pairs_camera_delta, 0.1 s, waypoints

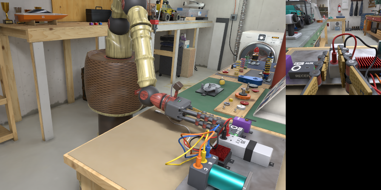R 245 93 729, 80 32 -51, -59 25 -77, 20. Base. Camera 418, 4 -94 -35

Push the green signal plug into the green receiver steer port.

position x=-29 y=-22 z=+35 rotation rx=+8.2 ry=-3.1 rz=+8.5 | base forward=+0 left=+1 turn_left=+0.0
